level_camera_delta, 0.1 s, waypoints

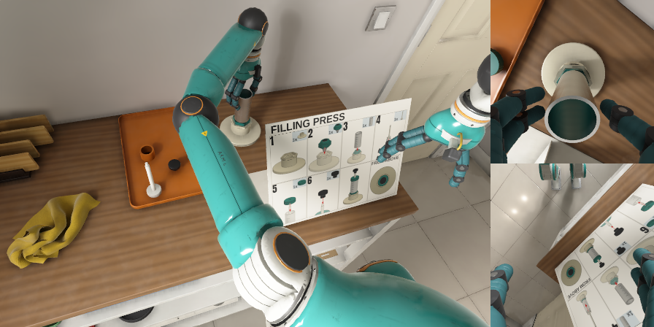R 403 474 366, 0 100 0, -91 0 42, 126, tips 0 -75 146, 12 74 147, -12 74 147. L 53 626 708, -1 100 -1, 67 1 75, 60, tips 0 39 145, 12 -37 146, -12 -38 146. Base. Camera 772, 7 80 59, 100 -9 0

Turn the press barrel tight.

R500499500 L500500500500402501501t500500500i500500500m500500500 B500500500
